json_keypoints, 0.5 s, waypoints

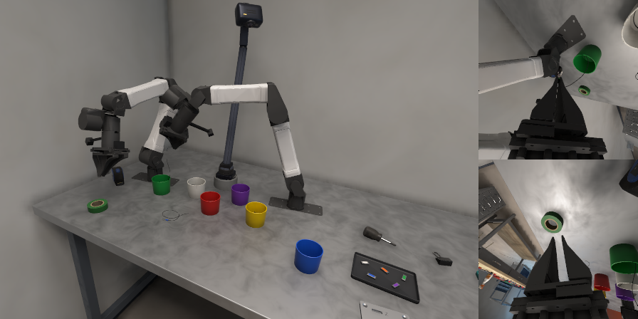R 269 -375 105, 34 13 -93, -93 16 -32, 13. L 99 -176 180, -12 -63 -77, 78 42 -47, 3. Camera 919 284 507, -90 -23 -37, -27 96 6
{"right": {"points": [227.5, -391.4, 216.2, 284.1, -377.9, 109.9, 253.0, -372.6, 99.2]}, "left": {"points": [113.1, -100.1, 271.9, 107.9, -171.1, 174.5, 89.8, -180.9, 185.5]}}

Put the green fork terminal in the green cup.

{"right": {"points": [227.3, -391.4, 216.1, 284.1, -377.9, 109.9, 253.0, -372.7, 99.2]}, "left": {"points": [134.6, -99.5, 234.0, 129.5, -173.8, 139.4, 109.8, -173.9, 142.6]}}
